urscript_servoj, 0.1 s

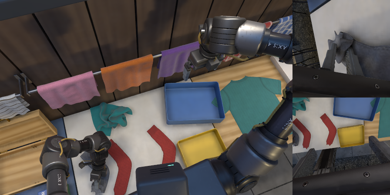R joints -21 142 46 116 -74 47 154, 413 -329 607, 0 0 -100, 0 -100 0, 110. L joints 63 6 -130 78 -75 11 -136, 265 228 29, -57 37 -73, 62 -39 -68, 20. Torso joints 880. Camera 111 17 1284, 38 -17 -91, -39 -92 0
servoj([-0.3724, 2.4798, 0.8007, 2.0266, -1.3002, 0.8162, 2.6853]) # right
rq_move(0) # right
servoj([1.0920, 0.1099, -2.2671, 1.3668, -1.3063, 0.1886, -2.3802]) # left
rq_move(208) # left
set_torso([0.880])

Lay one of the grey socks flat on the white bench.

servoj([1.1002, 0.1110, -2.2620, 1.3766, -1.3099, 0.1888, -2.3747]) # left
rq_move(199) # left
